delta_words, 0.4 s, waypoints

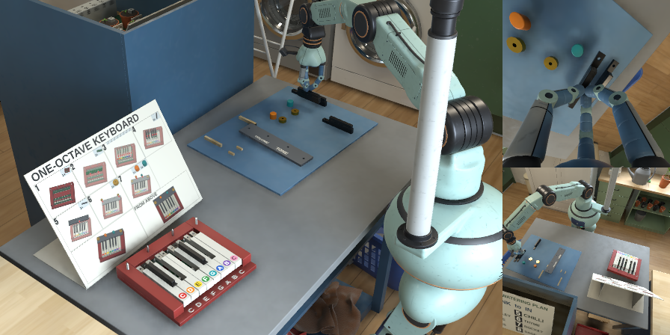R 202 1060 1924, 0 100 0, 65 0 76, 0, tips 0 -11 146, 6 3 146, -5 3 147. Base. Camera 1140, 1 59 81, 100 -1 0

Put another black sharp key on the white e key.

R left 51 up 42 near 110t500510495i486493491m515491490 B500500500
